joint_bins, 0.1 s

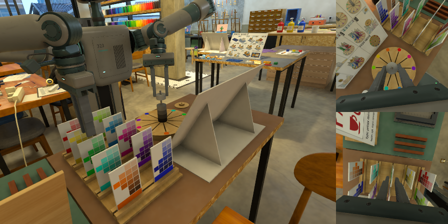R joints 110 57 -104 100 -79 92 133, 591 -379 168, -1 0 -100, -100 1 1, 21. L joints 113 22 -106 123 -94 61 58, 517 -26 153, 26 -26 -93, -72 -70 0, 40. Torso joints 617. Base. Camera 1090 -546 431, -65 63 -43, 71 70 -6

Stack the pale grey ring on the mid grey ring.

128 128 128 128 128 128 128 42 126 128 126 129 125 127 130 61 128 128 128 128
